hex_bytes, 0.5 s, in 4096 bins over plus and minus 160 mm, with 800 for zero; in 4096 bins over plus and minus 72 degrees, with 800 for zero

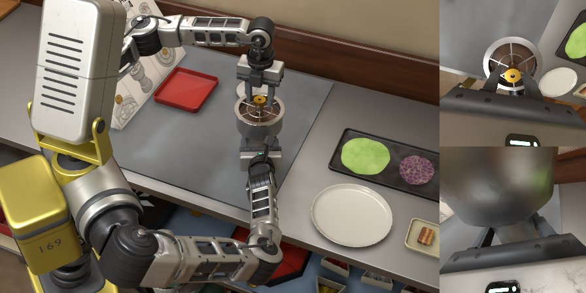R 69 1168 1192, 0 17 98, 100 0 0, 74. L 69 1025 1190, 0 100 0, 94 0 -34, 46. Base. Camera 1250, -2 71 71, 100 3 0

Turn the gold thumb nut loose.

80080080080080080069F7FD8037FD802801E8394A800800800
